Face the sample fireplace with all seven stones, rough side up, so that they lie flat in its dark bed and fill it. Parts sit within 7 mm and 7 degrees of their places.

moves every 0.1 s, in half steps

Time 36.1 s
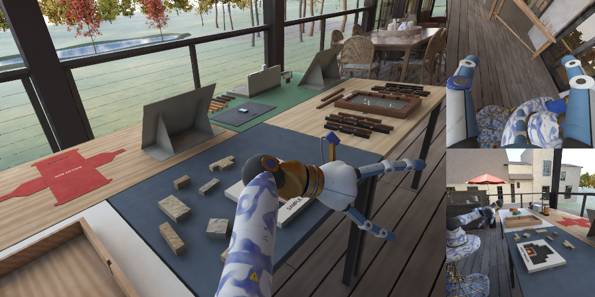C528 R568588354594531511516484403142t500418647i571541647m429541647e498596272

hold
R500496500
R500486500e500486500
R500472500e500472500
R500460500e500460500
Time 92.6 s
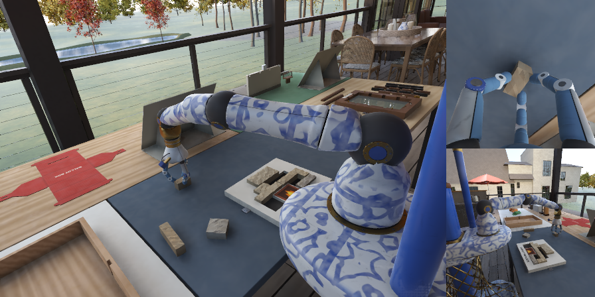C528 R443643468500600501435499576034t500474646i519514645m479514645e494558408

Rm503495499
Ri496492498m502494499
hold
Rt500510497i496491498m502493499
hold
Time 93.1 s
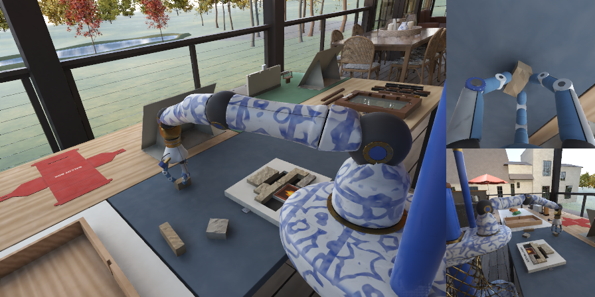C528 R443643468500600501435499576034t500474647i519513646m479514645e494558408

Ri497490497
R503488500
R510476500t500511496m501494498
R534466496503500505500e490436463
R559464490507498510500i498491498m500494499e493402439
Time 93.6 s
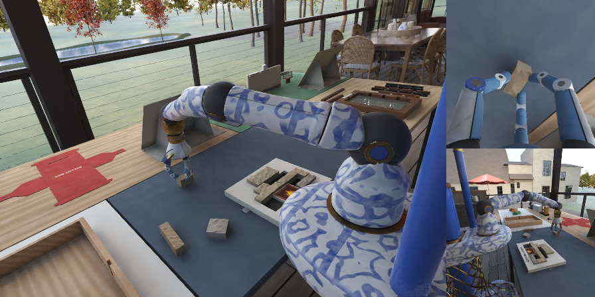C528 R448638467498600503435496576034t500473647i519512646m479513645e494552404

R578464486514498517500
R590472485521500522500
R593480483523500523500m499493499
R593484483524500520500
R600484485522500514500
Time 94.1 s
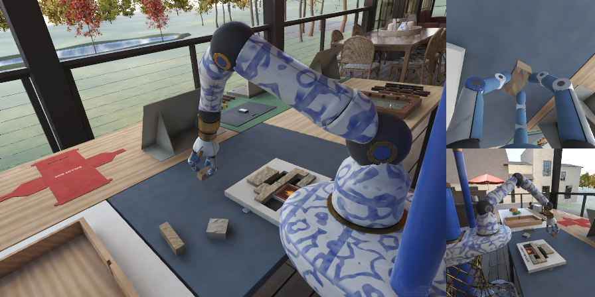C528 R471632464478595522438469572034t500473647i519512646m479513646e502520393

R606484483517500507500e581418521
R609486484510500500500e574436521
R609488484503500493500
R607492485500500490500
R607494488500500490500
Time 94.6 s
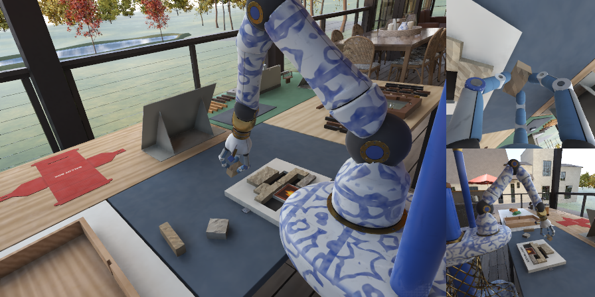C528 R499629460480593529438465570034t500473647i519512646m478513646e522503398

R607494488499500491500
R607496488496500491500
R602498488490500485500
R600502488480498482500
R595504489473498480500e464520498
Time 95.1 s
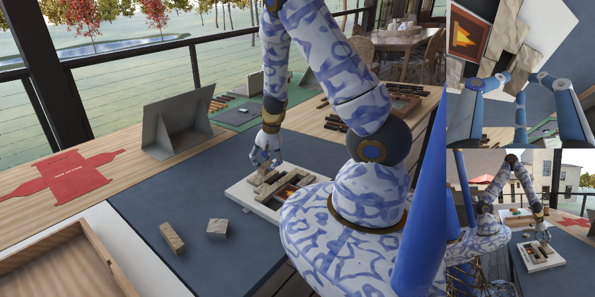C528 R527628457490598520434479572034t500473647i519512646m478513646e531498400

R595504491470500482500e465528513
R596508493471500484500
R593514493476500487500
R571522493485500493500
R544524493
